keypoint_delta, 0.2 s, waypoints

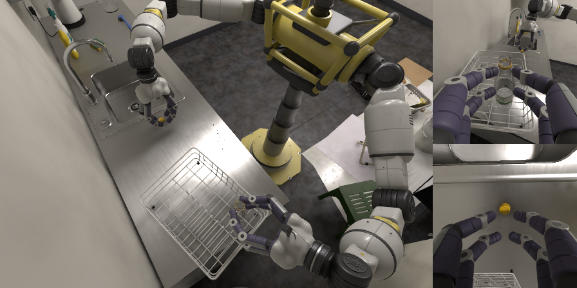R -281 969 737, 9 98 -18, 84 3 55, 41, tips 30 -33 234, 29 33 234, -29 22 230, -29 -22 230. L 87 797 212, -72 37 58, 61 -6 79, 30, tips 30 27 234, 29 -28 234, -29 -36 234, -29 35 234. Camera 1024, 0 86 52, 100 0 0

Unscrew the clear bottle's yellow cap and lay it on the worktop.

R538444497437484502440511507t500498500i500501501m500513504r500488504 L500546500491499488510497513t499489496i501516495m501513496r501487496
